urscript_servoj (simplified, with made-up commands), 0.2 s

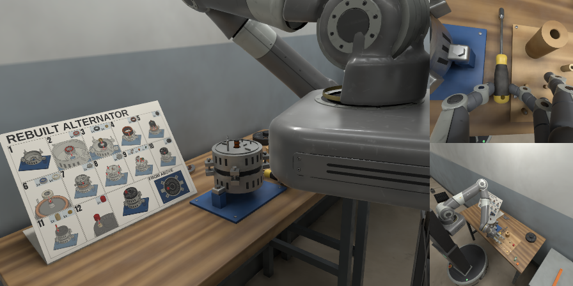R joints 17 69 -48 137 109 77 -84, 286 -353 20, 40 -20 -89, -26 -96 11, 25, tips 0 -25 175, 30 95 176, 0 24 176, -30 97 175. Torso joints 854. Base. Camera 21 530 433, 47 -82 -31, -88 -48 -7
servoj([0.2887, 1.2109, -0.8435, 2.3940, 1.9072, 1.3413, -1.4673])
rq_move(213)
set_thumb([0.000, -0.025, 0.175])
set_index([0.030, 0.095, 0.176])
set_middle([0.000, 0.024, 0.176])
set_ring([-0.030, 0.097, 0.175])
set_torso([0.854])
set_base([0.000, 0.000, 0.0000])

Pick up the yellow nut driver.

servoj([0.2462, 1.2634, -0.8836, 2.3928, 1.8894, 1.4100, -1.4434])
rq_move(238)
set_thumb([0.000, 0.006, 0.161])
set_middle([0.000, -0.022, 0.152])
set_ring([-0.030, 0.094, 0.176])
